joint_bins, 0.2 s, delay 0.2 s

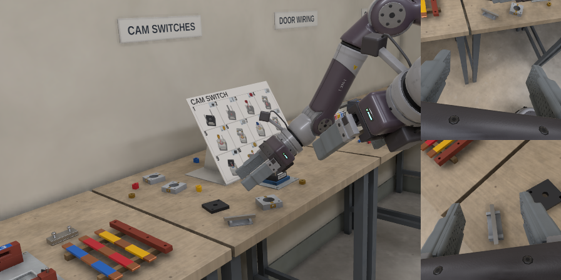R joints -10 91 -8 70 145 31 17, 686 -15 116, 70 42 -57, 53 -85 2, 68. L joints 40 14 50 107 93 53 9, 407 248 289, 61 -53 -58, -66 -75 -2, 94. Torso joints 917. Base. Camera 326 878 466, 43 -87 -25, -90 -43 -8

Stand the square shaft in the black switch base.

128 128 128 128 128 128 128 184 128 128 128 128 128 128 128 255 128 128 128 128
